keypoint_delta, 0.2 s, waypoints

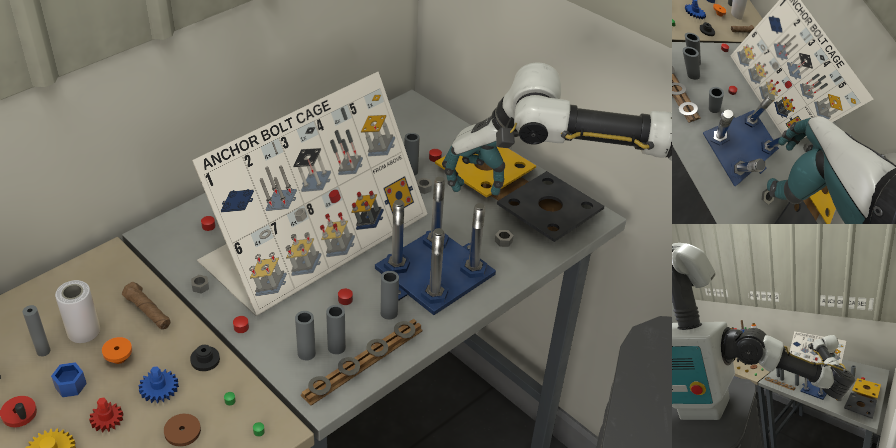R 223 1045 1291, 12 99 -5, -89 13 43, 53, tips 15 13 124, 24 81 126, 6 81 126, -10 40 66, -21 39 59. Base. Camera 1237, -1 66 75, 100 2 0

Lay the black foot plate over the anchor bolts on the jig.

R534525537500494479514501500t500500500i500500500m500500500r500500500l500500499 B500500500
